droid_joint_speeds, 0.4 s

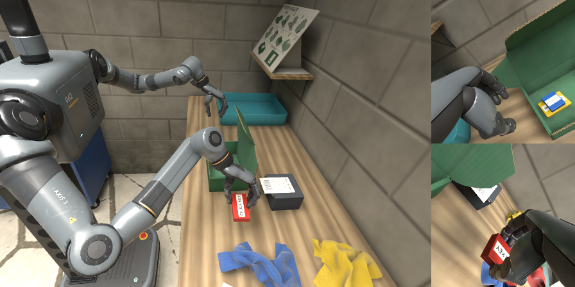R joints 32 39 -41 110 10 -95 45, 591 -197 130, -1 -34 -94, 100 -6 1, 43, tips 17 16 123, 26 75 125, 6 75 125, -14 68 120. L joints 17 55 -15 127 45 -80 47, 553 233 200, -1 -17 -99, -100 0 1, 36, tips 17 -20 124, 26 -73 125, 6 -73 125, -15 -73 121. Torso joints 681. Base. Camera 444 -617 662, 11 80 -59, 99 -10 5

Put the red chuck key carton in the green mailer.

[0.23, -0.43, -0.31, -0.12, -0.17, -0.22, 0.14, 0.71, -0.003, 0.000, 0.002, 0.000, 0.000, 0.000, 0.000, 0.000, 0.000, 0.000, 0.000, 0.000, 0.48, -0.09, 0.09, -0.62, 0.40, 0.06, -0.28, 0.63, 0.000, 0.000, 0.000, 0.000, 0.000, 0.000, 0.000, 0.000, 0.000, 0.000, 0.000, 0.000, 0.000, 0.000, 0.000, 0.000]
